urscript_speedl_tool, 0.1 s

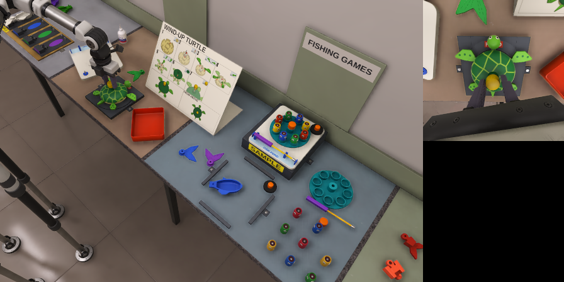R -414 950 988, -1 100 1, 88 1 -48, 33. Base. Camera 1036, 1 81 59, 100 -1 0

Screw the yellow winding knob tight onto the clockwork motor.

speedl(in_tool([-0.001, -0.003, 0.000, 0.06, -0.05, -0.23]), a=5)
rq_move(179)
set_base([0.000, 0.000, 0.00])
